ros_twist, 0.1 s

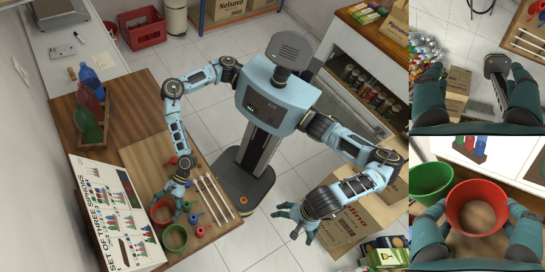R 668 -56 63, 80 16 -58, 20 -98 0, 91, tips 19 -53 131, 19 54 131, -19 51 131, -19 -51 131. L 465 348 289, 0 0 -100, 0 -100 0, 112, tips 19 66 131, 19 -66 131, -19 -66 131, -19 66 131. Base. Camera 867 230 1165, -45 -31 -84, -64 76 7

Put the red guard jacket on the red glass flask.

right_twist: {linear: {x: 0.000, y: 0.000, z: 0.000}, angular: {x: 0.00, y: 0.00, z: 0.00}}
right_gripper: {position: 0.076}
right_thumb: {thumb_x: 0.000, thumb_y: 0.000, thumb_z: 0.000}
right_index: {index_x: 0.000, index_y: 0.000, index_z: 0.000}
right_middle: {middle_x: 0.000, middle_y: 0.000, middle_z: 0.000}
right_ring: {ring_x: 0.000, ring_y: 0.000, ring_z: 0.000}
left_twist: {linear: {x: 0.000, y: 0.000, z: 0.000}, angular: {x: 0.00, y: 0.00, z: 0.00}}
left_gripper: {position: 0.112}
left_thumb: {thumb_x: 0.000, thumb_y: 0.000, thumb_z: 0.000}
left_index: {index_x: 0.000, index_y: 0.000, index_z: 0.000}
left_middle: {middle_x: 0.000, middle_y: 0.000, middle_z: 0.000}
left_ring: {ring_x: 0.000, ring_y: 0.000, ring_z: 0.000}
cmd_vel: {linear: {x: 0.000, y: 0.000}, angular: {z: 0.00}}
